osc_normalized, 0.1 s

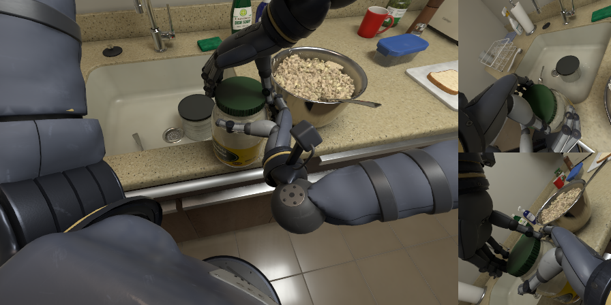R 387 185 1064, 20 97 -12, 97 -21 -6, 96, tips 15 -21 118, 21 115 118, 4 116 119, -12 115 117, -28 112 97. L 390 198 1095, 0 -1 -100, 17 -98 1, 93, tips 17 10 124, 21 -97 126, 4 -99 125, -12 -95 122, -28 -93 108. Camera 111 40 1346, 48 31 -82, 55 -83 0

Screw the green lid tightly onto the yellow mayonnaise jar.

[0.000, 0.000, 0.000, 0.000, 0.000, 0.000, -1.00, 0.000, 0.009, 0.004, 0.000, -0.011, 0.005, 0.000, -0.010, 0.004, 0.000, -0.014, 0.001, 0.000, -0.009, 0.003, -0.001, 0.002, 0.002, 0.002, 0.003, 0.000, -0.63, 0.000, 0.000, 0.000, 0.000, 0.000, 0.000, 0.000, 0.000, 0.000, 0.000, 0.000, 0.000, 0.000, 0.000, 0.000]
